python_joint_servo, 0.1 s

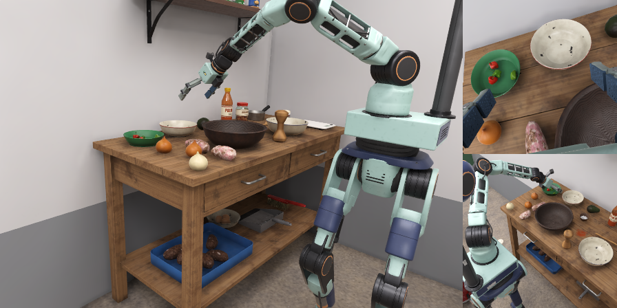R joints 36 59 -58 89 -93 -23 -43, 196 -728 782, 0 -71 -70, -100 1 -1, 138. Torso joints 391. Camera 1186 296 946, -75 -61 -28, -64 77 5
arm.servo_j([0.632, 1.029, -1.018, 1.554, -1.615, -0.401, -0.744])
arm.gripper.move(0.138)
torso.move(0.391)

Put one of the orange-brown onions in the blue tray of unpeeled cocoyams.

arm.servo_j([0.585, 1.144, -1.089, 1.453, -1.553, -0.581, -0.785])
